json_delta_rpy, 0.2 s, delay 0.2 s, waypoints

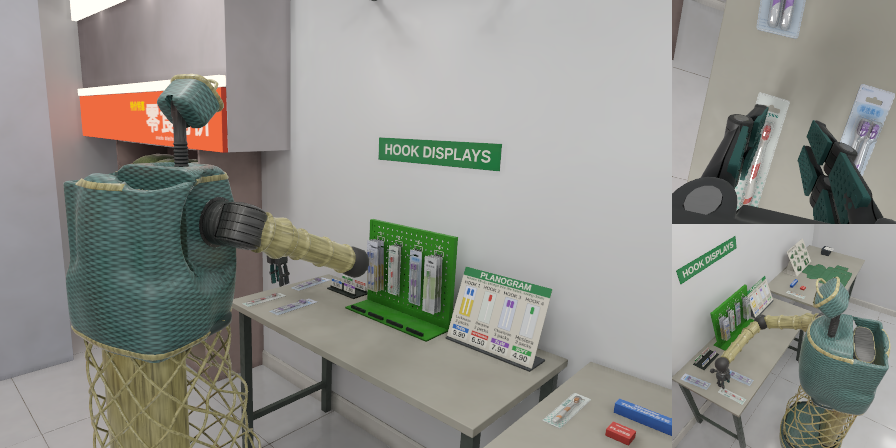R 685 100 84, 10 -4 -99, -28 -96 1, 45. Base. Camera -1027 -1177 798, 85 49 -21, 50 -86 2

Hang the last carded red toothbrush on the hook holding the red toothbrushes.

{"arm": {"position": {"x": -10.7, "y": 21.1, "z": -25.8}, "rotation": {"roll": 2.4, "pitch": 5.2, "yaw": 0.4}}}
